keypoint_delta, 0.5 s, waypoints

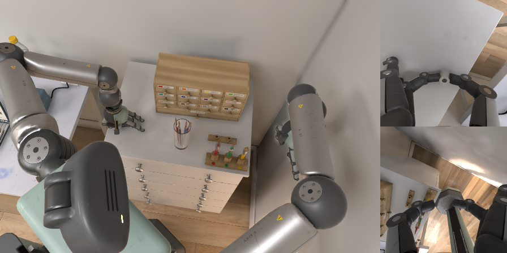R 367 913 410, 2 100 -5, 37 -5 -93, 31, tips 0 -25 129, 23 102 130, 0 23 131, -23 102 129. L -232 1116 590, 0 100 1, -100 0 -9, 12, tips 0 17 128, 23 -91 138, 0 -12 130, -23 -90 139. Base. Camera 1125, 5 88 47, 100 -5 0

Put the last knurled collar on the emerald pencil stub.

R500500500498500504502500496t500501500i500500501m500500500r500500500 L528445517522500479499499470t500490494i500510505m500518489r500505503 B500500500
